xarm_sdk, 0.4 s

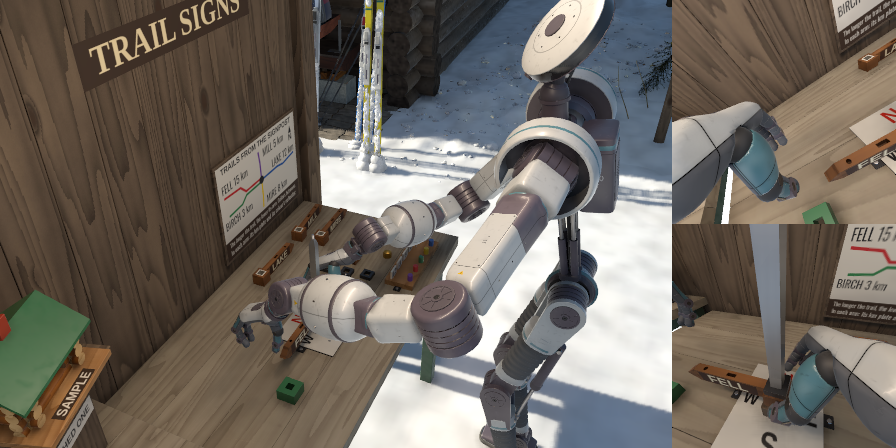R 600 289 108, 0 51 -86, 100 0 0, 42, tips 22 14 153, 21 99 155, 9 55 88. L 628 563 155, 1 0 -100, -100 0 -1, 62, tips 22 -16 153, 29 -98 154, 6 -99 155. Base. Camera -112 1559 1347, 38 -74 -56, -90 -43 -3
right.set_servo_cartesian([600.0, 288.6, 107.6, -180.0, -30.3, 89.9])
right.set_gripper_position(302)
right.move_thumb(21.7, 14.3, 153.4)
right.move_index(21.3, 98.7, 154.7)
right.move_middle(8.6, 55.2, 88.3)
left.set_servo_cartesian([628.4, 563.1, 154.9, -179.6, 0.1, -89.9])
left.set_gripper_position(443)
left.move_thumb(21.6, -16.3, 153.0)
left.move_index(29.4, -98.4, 154.3)
left.move_middle(5.8, -99.0, 154.6)
base.move(0.0, 0.0, 0.0)

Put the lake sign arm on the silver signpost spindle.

right.set_servo_cartesian([599.4, 268.8, 123.8, -180.0, -30.3, 89.9])
right.set_gripper_position(287)
right.move_thumb(21.4, 15.8, 153.4)
right.move_index(21.5, 98.4, 154.7)
right.move_middle(8.6, 54.8, 92.5)
left.set_servo_cartesian([628.3, 563.1, 154.6, -179.6, 0.1, -89.9])
left.set_gripper_position(445)
left.move_thumb(21.5, -16.6, 153.0)
left.move_index(29.3, -98.4, 154.3)
left.move_middle(5.8, -98.5, 154.6)
base.move(0.0, 0.2, 0.0)
